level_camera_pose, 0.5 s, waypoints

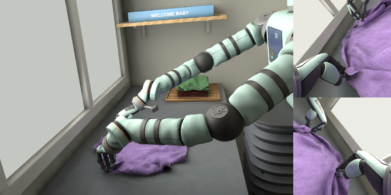R -135 462 954, -22 97 -6, -94 -23 -25, 0, tips 12 33 105, 18 39 105, 5 41 106. L -176 496 757, -5 100 4, 77 7 -63, 0, tips 13 -26 104, 18 -38 104, 4 -37 105. Base. Camera 1290, -3 32 95, 100 9 0
R466616489478597494406477475000t500500500i500500500m500500500 L456624439495600504577507437000t500500500i500500500m500500500 B500500500

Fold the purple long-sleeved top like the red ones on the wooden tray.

R464616488474596493407473474000t503523490i498487494m499492496 L456625439494600504577507437000t502478492i498511494m500506496
